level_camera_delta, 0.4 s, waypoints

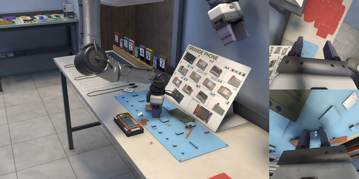R 102 633 1157, 0 100 0, -20 0 -98, 32. L 304 204 844, 37 83 -42, -76 1 -65, 63. Base. Camera 645, 0 41 91, 100 0 0

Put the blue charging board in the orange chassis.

R500498500500500500487 L500500500 B500500500
